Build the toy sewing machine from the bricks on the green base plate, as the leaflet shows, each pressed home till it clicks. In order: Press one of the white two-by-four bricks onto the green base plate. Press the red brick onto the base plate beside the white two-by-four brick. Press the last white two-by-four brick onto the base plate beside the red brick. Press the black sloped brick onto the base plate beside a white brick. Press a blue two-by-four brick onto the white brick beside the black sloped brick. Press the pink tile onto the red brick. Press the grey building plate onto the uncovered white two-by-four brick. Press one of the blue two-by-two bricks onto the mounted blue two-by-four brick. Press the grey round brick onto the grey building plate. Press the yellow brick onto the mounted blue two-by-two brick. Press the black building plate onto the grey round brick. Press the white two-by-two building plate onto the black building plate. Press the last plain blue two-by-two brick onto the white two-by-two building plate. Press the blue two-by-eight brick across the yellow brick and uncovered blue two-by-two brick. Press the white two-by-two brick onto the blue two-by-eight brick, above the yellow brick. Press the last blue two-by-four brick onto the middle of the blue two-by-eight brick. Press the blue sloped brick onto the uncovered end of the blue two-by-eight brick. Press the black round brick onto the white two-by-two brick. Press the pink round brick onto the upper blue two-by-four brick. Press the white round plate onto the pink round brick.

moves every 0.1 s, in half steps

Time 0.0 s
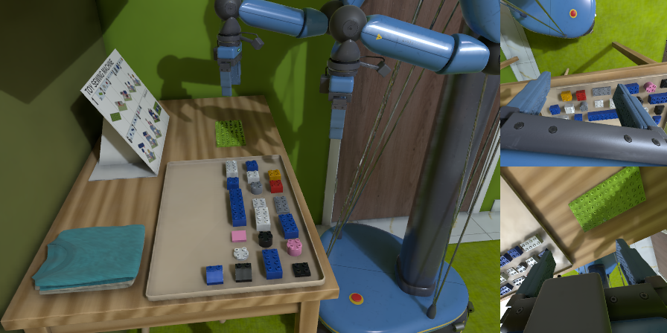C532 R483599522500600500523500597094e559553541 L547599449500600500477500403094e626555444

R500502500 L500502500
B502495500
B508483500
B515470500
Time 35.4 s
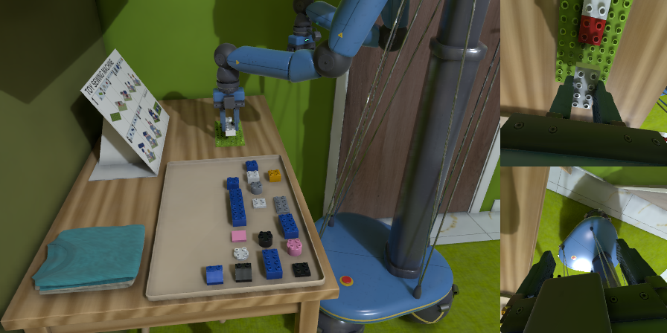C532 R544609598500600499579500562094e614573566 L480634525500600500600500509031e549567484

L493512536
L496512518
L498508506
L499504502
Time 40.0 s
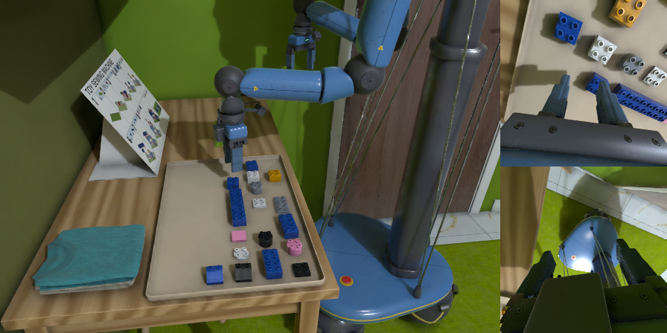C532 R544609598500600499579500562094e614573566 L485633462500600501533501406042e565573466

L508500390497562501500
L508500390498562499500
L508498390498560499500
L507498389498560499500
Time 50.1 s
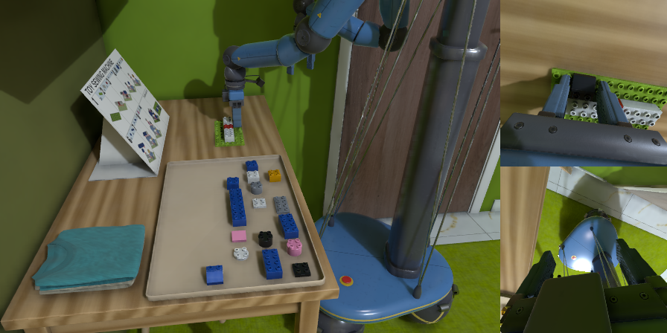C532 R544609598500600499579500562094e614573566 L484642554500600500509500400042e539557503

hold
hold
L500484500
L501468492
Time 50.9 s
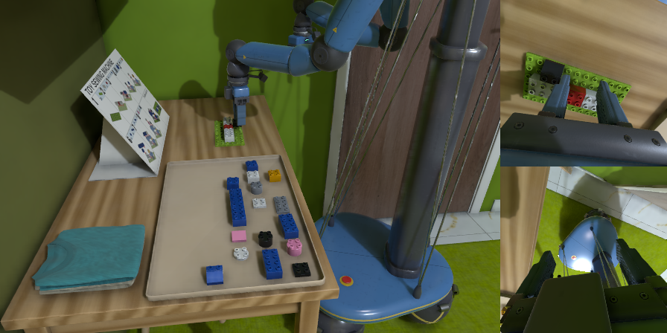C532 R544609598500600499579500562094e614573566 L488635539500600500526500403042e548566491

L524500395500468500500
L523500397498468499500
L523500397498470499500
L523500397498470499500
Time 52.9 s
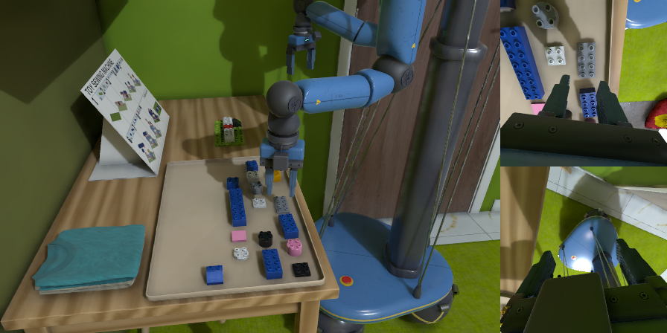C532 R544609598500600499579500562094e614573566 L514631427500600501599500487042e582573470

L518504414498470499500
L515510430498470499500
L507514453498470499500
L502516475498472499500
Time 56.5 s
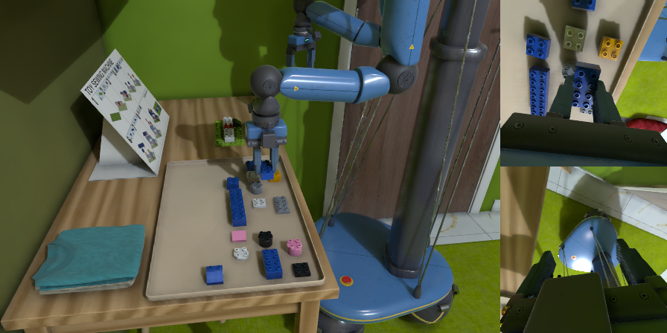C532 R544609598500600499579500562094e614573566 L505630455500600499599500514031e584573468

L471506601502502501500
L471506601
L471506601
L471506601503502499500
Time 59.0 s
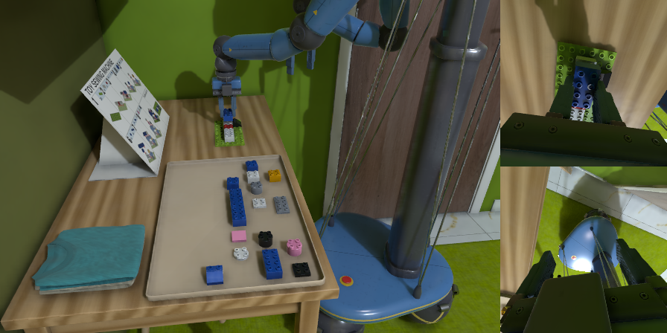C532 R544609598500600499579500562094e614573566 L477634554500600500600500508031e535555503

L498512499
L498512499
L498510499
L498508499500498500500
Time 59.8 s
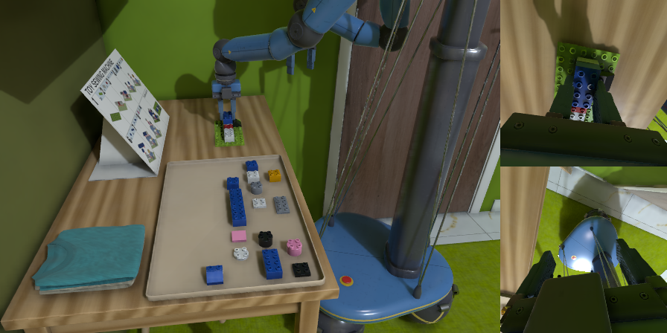C532 R544609598500600499579500562094e614572566 L476637553499600500600501509031e533553504

L500536500
L500532500
L501532498
hold
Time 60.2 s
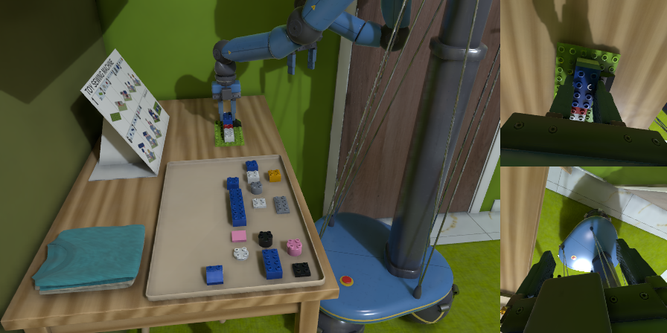C532 R545609598500600500579500562094e614572566 L476637554500600500600500509031e532552505

hold
L503518499
L503506499500500500511
L502504501
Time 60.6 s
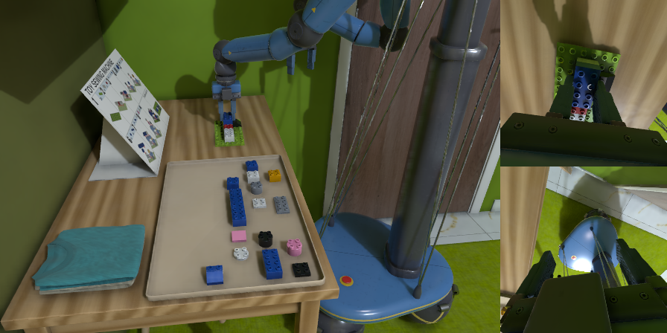C532 R544609598500600499579500562094e614573566 L476637554499600500600501509031e534554504

hold
hold
hold
hold
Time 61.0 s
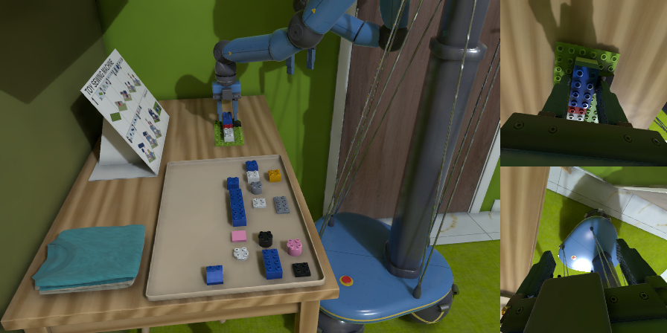C532 R544609598500600499579500562094e614573566 L477638554499600500600501509042e534554504

L498502499
hold
hold
hold
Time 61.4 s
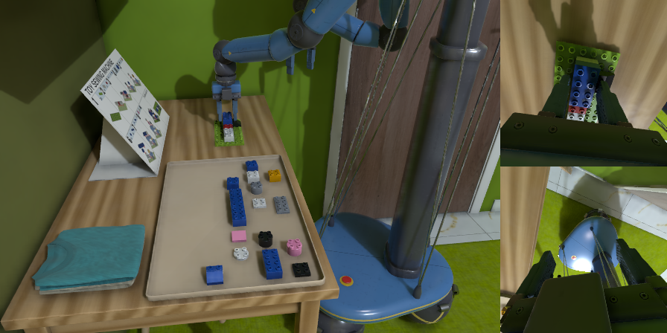C532 R544609598500600499579500562094e614573566 L476637553500600500600500509042e534554504

L500484500
L501468494
L503470464500502500500
L506480431
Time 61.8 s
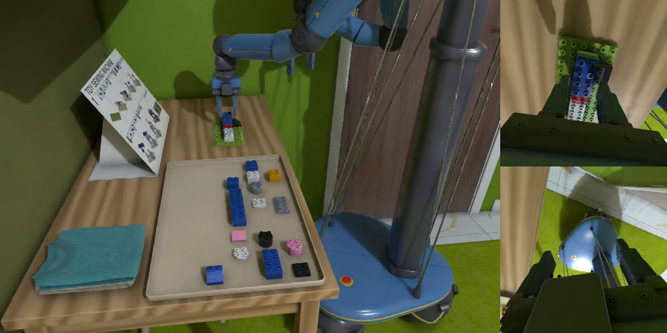C532 R544609598500600499579500562094e614573566 L477632550499600500600501508042e537557500

L508490407
L508498397
L510504393
L510504393
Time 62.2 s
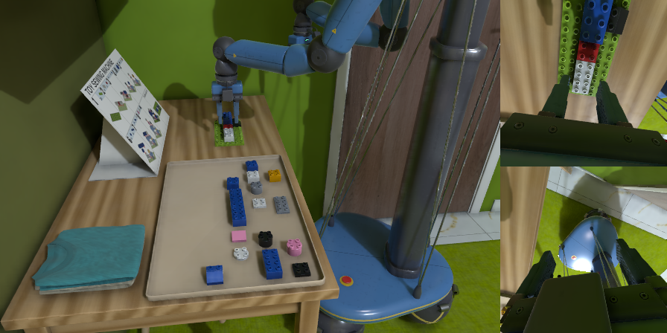C532 R544609598500600499579500562094e614573566 L479630529499600501600501508042e546566486

L509504395498502499500
L509504395
L509504395
L510502393
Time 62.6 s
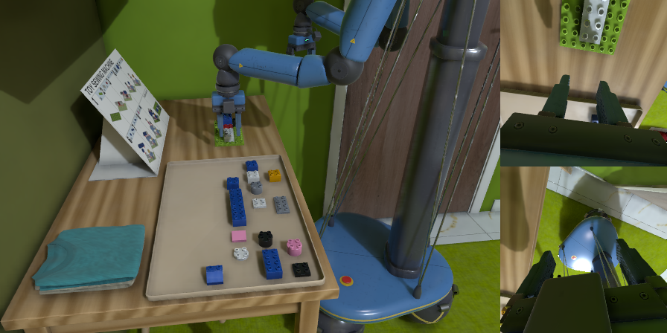C532 R544609598500600499579500562094e614573566 L481630505500600500600500507042e555571476

L510502393
L509502395
L508504397
L509504395
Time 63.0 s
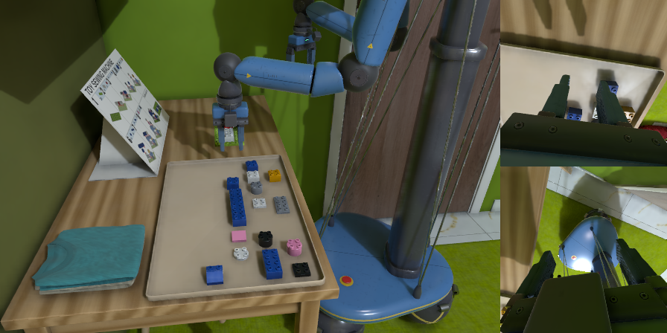C532 R544609598500600499579500562094e614573566 L483630482500600500600500507042e562572469

L509502395
L509502395498502499500
L507502394
L509502395
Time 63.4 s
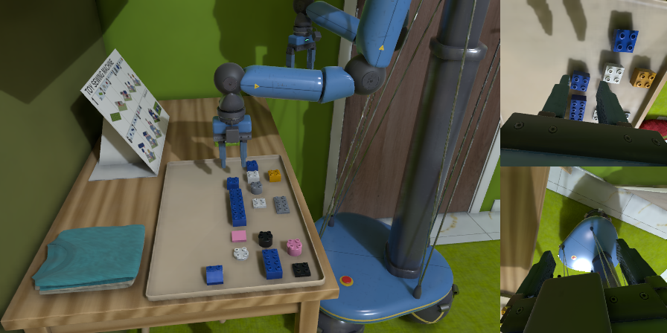C532 R544609598500600499579500562094e614573566 L485630459500600500600500506042e565573466

L509502395
L507504394
L508504392
L507502394
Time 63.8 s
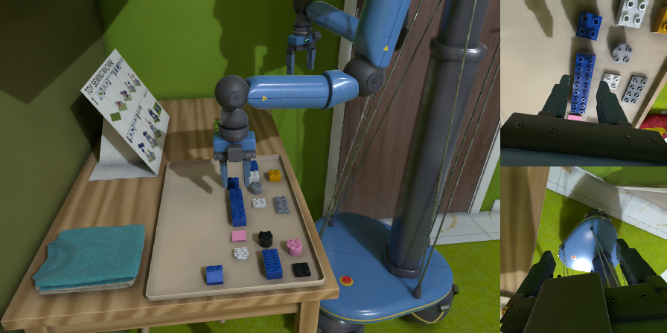C532 R544609598500600499579500562094e614573566 L487630435500600500600500506042e563572462

L507502394
L507502398
L507506414498502499500
L504510430
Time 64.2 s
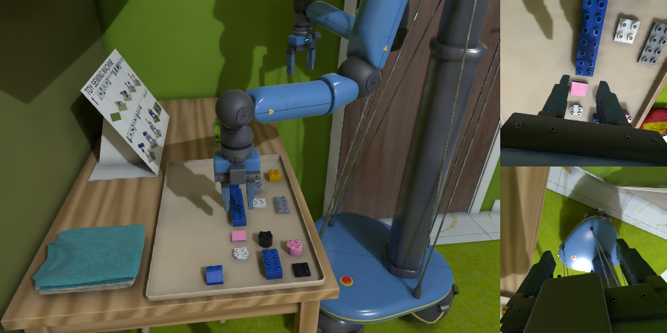C532 R544609598500600499579500562094e614573566 L489631414500600500600500505042e558571455

L502514455
L501516477
L500510489499500502500
hold
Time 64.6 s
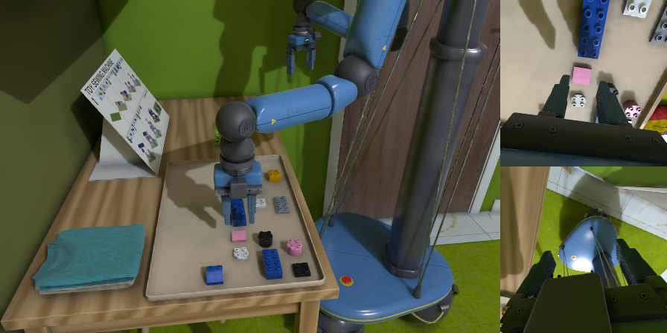C532 R544609598500600499579500562094e614573566 L490633407500600500600500505042e556570452

hold
hold
L497516497
L493530495
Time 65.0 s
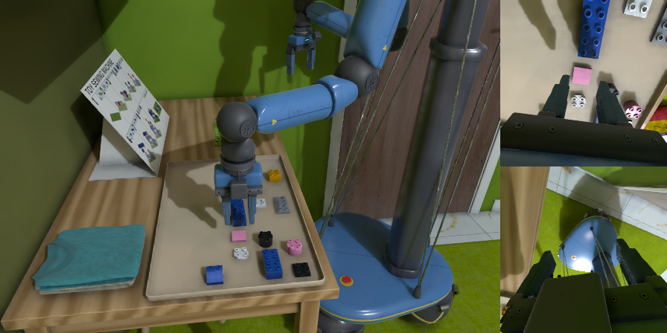C532 R544609598500600499579500562094e614573566 L490634407500600500600500505042e555570452

L495542496500498500500
L499548497
L498538499500498500500
L498524499
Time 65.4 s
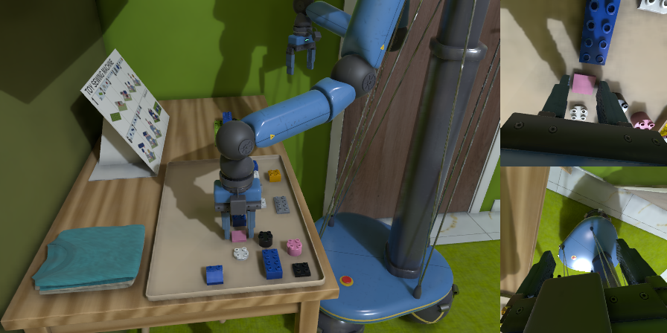C532 R544609598500600499579500562094e614573566 L489643406500600500600500506042e553569451

L500512500
hold
hold
L500502500500500500460
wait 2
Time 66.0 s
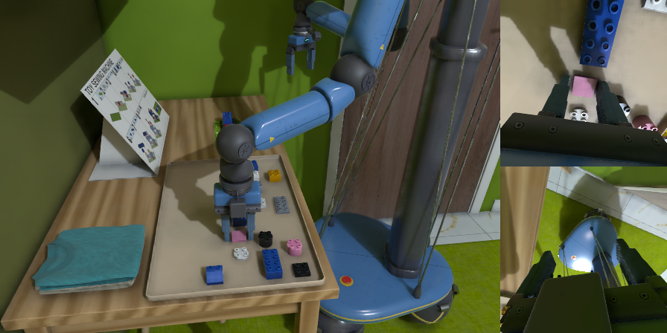C532 R544609598500600499579500562094e614573566 L489644406500600500600500506042e553569450

hold
hold
hold
hold
hold
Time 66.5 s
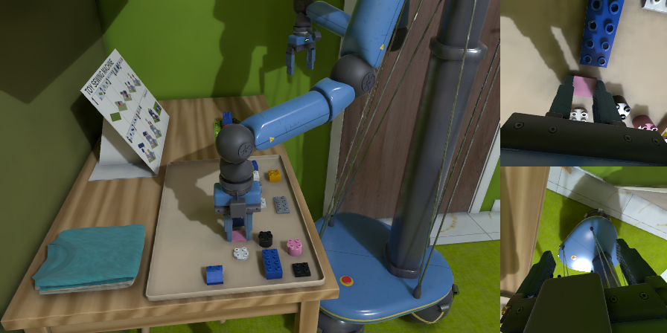C532 R544609598500600499579500562094e614573566 L489644406500600500600500506031e553569450

L500484500
L501464503
L500448515
L496442533
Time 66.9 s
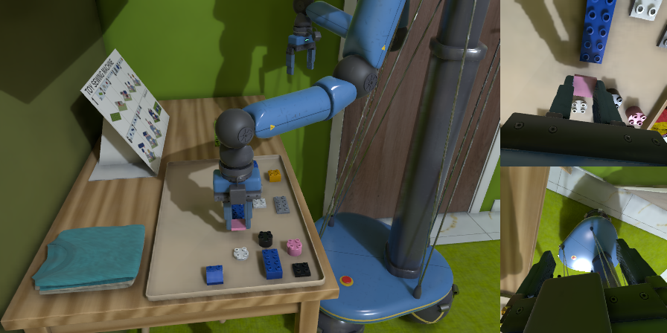C532 R544609598500600499579500562094e614573566 L489635409499600500600501507031e555570452

L494456563
L492478588
L493494602500498500500
L492500603
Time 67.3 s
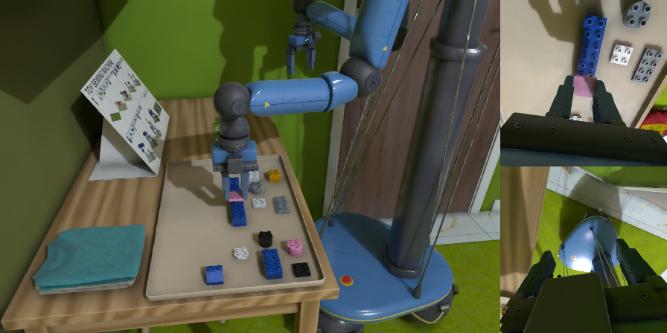C532 R544609598500600499579500562094e614573566 L487630428500600499600500507031e560572459

L492502603
L492502603
L492502603
L492504603
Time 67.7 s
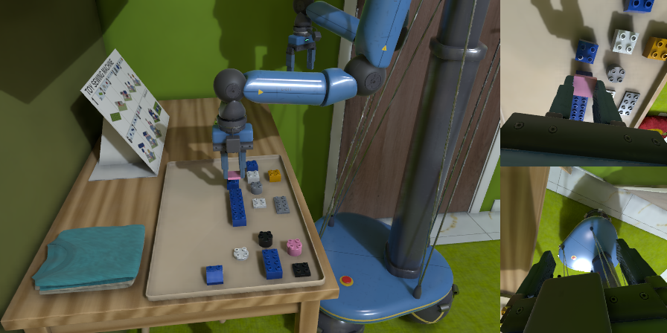C532 R544609598500600499579500562094e614573566 L485630451500600499600500507031e564573464

L490502603
L490502603
L492502603
L492502603
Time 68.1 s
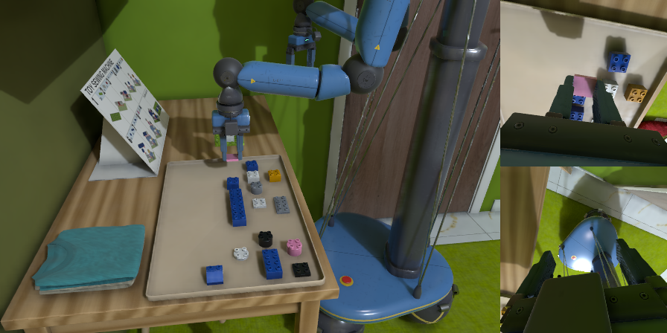C532 R544609598500600499579500562094e614573566 L484630473500600499600500507031e564573467

L489502604
L490502603
L490502603
L490502603
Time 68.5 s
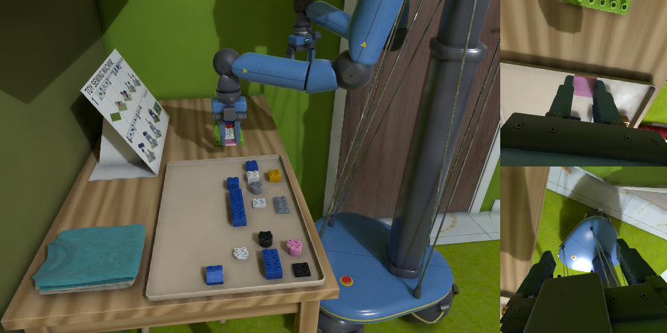C532 R544609598500600499579500562094e614573566 L481630496500600499600500507031e559572472

L492502603
L492502603503498499500
L490500603
L490500603
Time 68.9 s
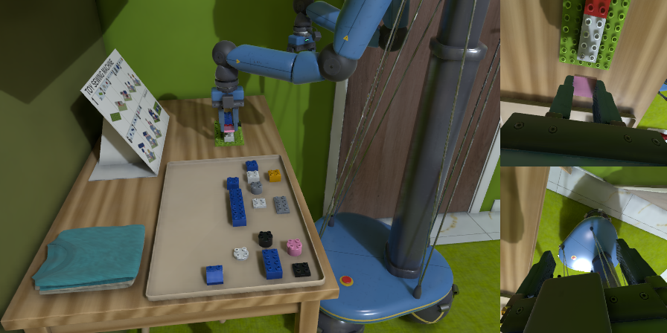C532 R544609598500600499579500562094e614573566 L479630519500600500600500508031e551569480

L492502599
L492504594
L494506578
L495506561
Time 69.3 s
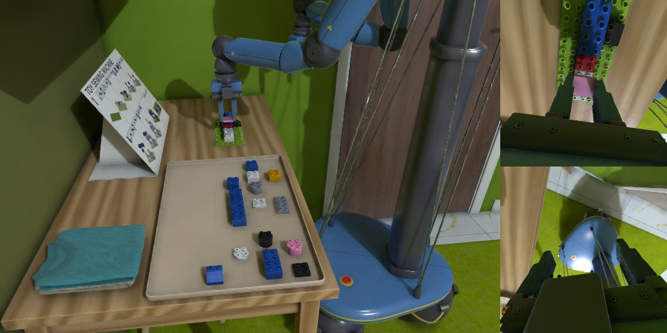C532 R544609598500600499579500562094e614573566 L478630538500600500600500508031e543564491

L497510538
L498512519
L499510506
hold
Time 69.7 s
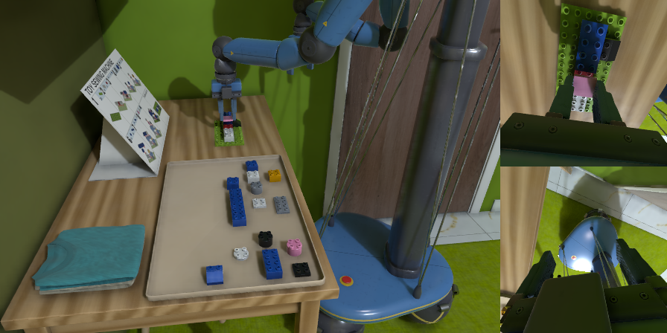C532 R544609598500600499579500562094e614573566 L477632542500600500600500508031e540561494

hold
hold
L497506501
L497514501
L500520500
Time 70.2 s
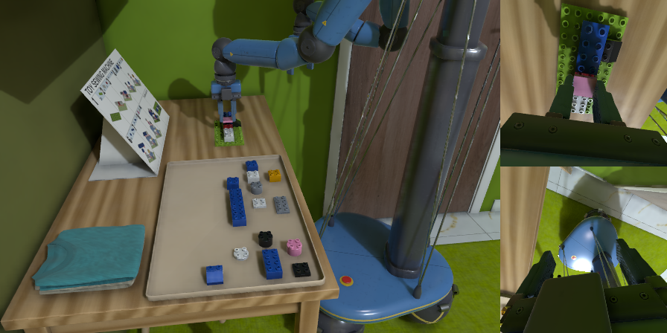C532 R544609598500600499579500562094e614573566 L477634542500600500600500508031e540561495

L500522500
L499520502
L499516502
L501512503
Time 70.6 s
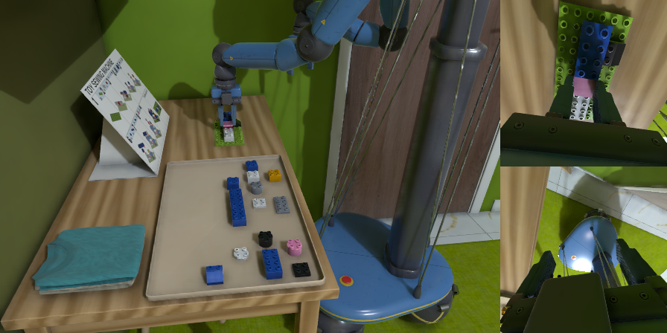C532 R544609598500600499579500562094e614573566 L477637542500600500600500508031e539560495

L499508502
L500508500
L500512500
L500514500
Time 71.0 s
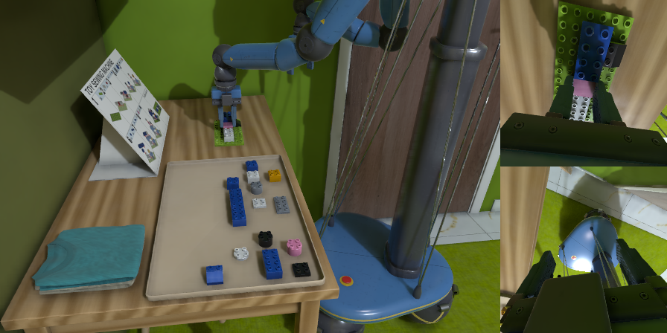C532 R544609598500600499579500562094e614573566 L477638542500600500600500508031e539560496

L500518500
L500522500
hold
L501518498500500500500
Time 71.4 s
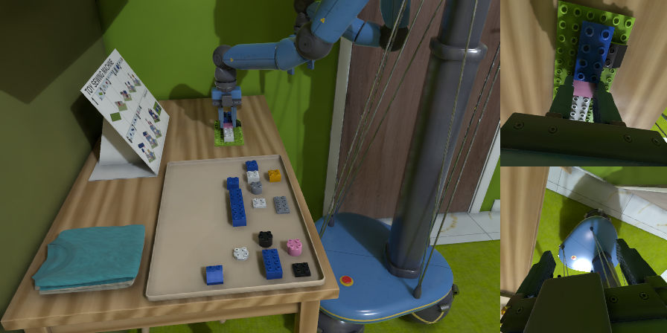C532 R545609598500600499579500562094e614572566 L477639542500600500600500508031e538559496

hold
hold
L501510498
L501504498500500500510
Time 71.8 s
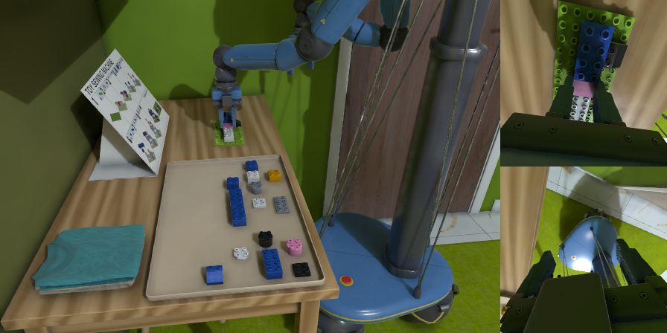C532 R544609598500600499579500562094e614573566 L477639542500600500600500508031e539560496

hold
L500502500
hold
hold
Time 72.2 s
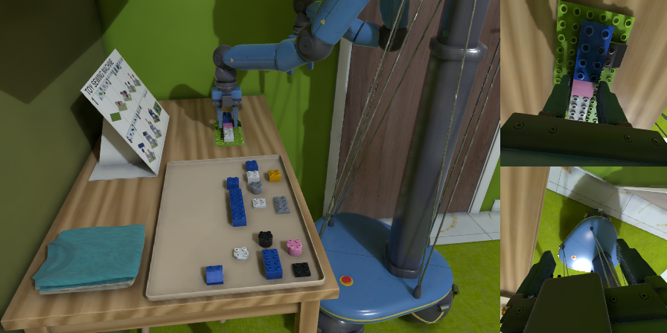C532 R544609598500600499579500562094e614573566 L477639542500600500600500508041e539560496

hold
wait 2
L500484500
L502466494
L511464470
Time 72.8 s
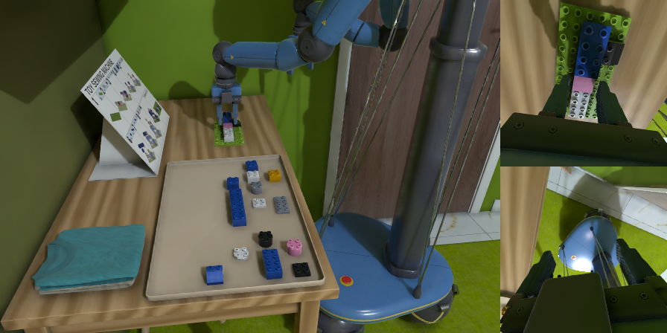C532 R544609598500600499579500562094e614573566 L477635542500600500600500508041e540561495

L520472439
L530484415
L534496401
L537504396
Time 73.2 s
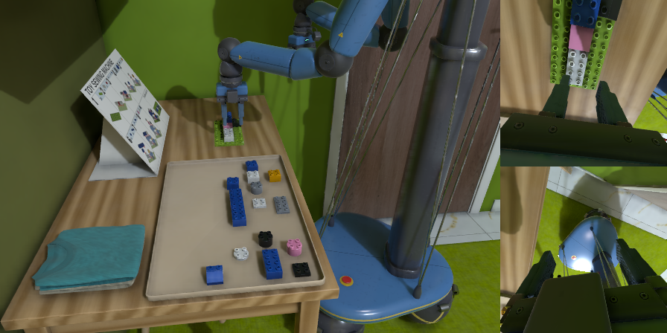C532 R544609598500600499579500562094e614573566 L483630525499600500600501508041e551568483

L537504394
L537504396
L536504398
L536504398
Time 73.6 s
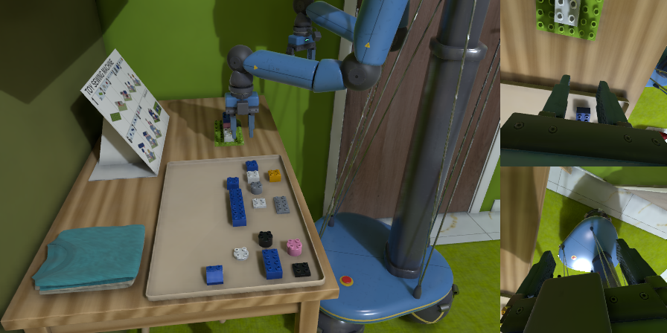C532 R544609598500600499579500562094e614573566 L491630502500600500600500508041e565573472

L536502398498502499500
L537502396
L537502396
L536504398
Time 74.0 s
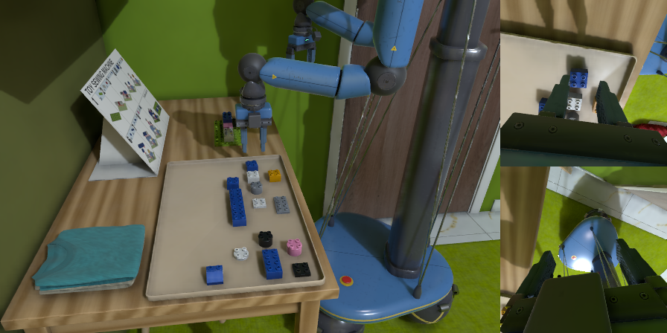C532 R544609598500600499579500562094e614573566 L499630479500600500600500508041e578574467

L536504398
L535504395
L534502397
L534504397
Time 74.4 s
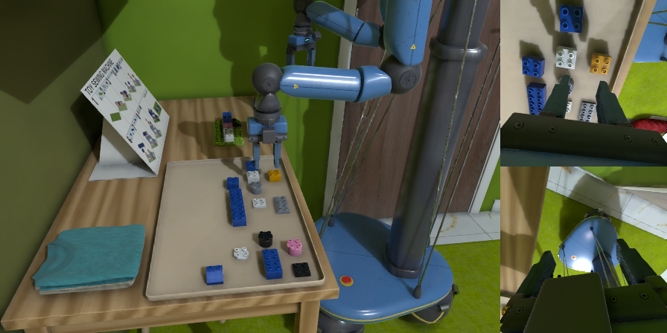C532 R544609598500600499579500562094e614573566 L508630457500600501600500508041e587573468

L533504399
L529508412
L523512432
L513516455
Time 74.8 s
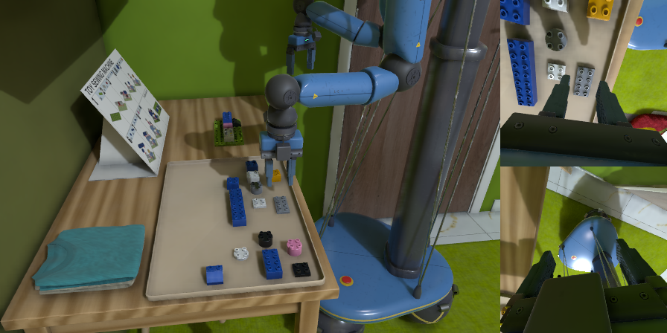C532 R544609598500600499579500562094e614573566 L514631438500600500600500508041e587573471

L507518475
L503512488
hold
hold
hold
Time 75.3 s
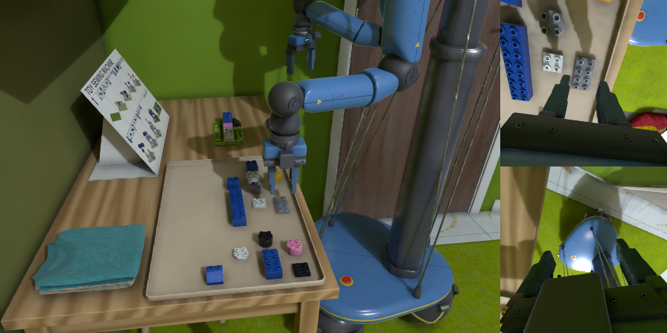C532 R544609598500600499579500562094e614573566 L515633435500600500600500508041e586573472

L498518499
L497536497
L497544497
L498542499
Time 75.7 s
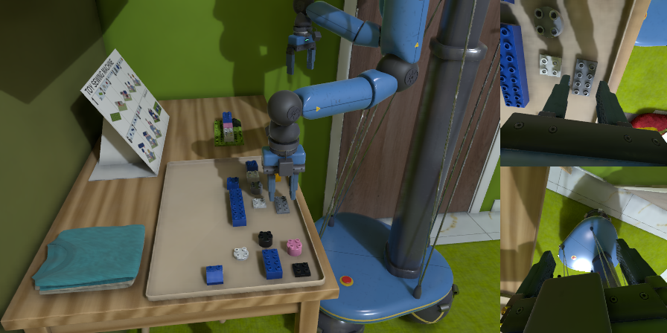C532 R544609598500600499579500562094e614573566 L515639435500600500600500508041e585573471

L500534500
L500522500
L500512500
hold
